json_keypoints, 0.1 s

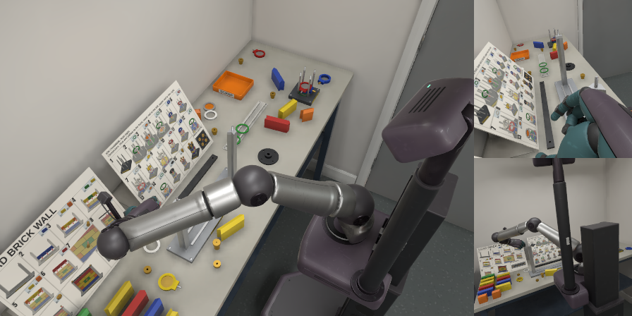R 593 300 253, 64 -30 -71, -43 -90 0, 32, tips 15 14 124, 15 79 126, 6 43 75, -10 40 66, -21 39 60. Base. Camera 12 743 1258, 33 -56 -76, -86 -51 0
{"arm": {"points": [516.6, 336.2, 338.3, 604.5, 323.2, 253.5, 581.9, 276.1, 253.4], "thumb": [15.2, 14.1, 124.4], "index": [15.4, 79.4, 125.7], "middle": [6.4, 43.3, 74.6], "ring": [-9.7, 40.0, 66.2], "little": [-21.0, 38.8, 59.8]}, "base": [0.0, 0.0, 0.000]}

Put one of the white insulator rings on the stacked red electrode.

{"arm": {"points": [516.1, 336.2, 263.7, 603.9, 323.7, 178.8, 581.7, 276.8, 178.6], "thumb": [15.3, 14.2, 124.4], "ring": [-9.8, 40.0, 66.3], "little": [-20.8, 38.9, 59.8]}}
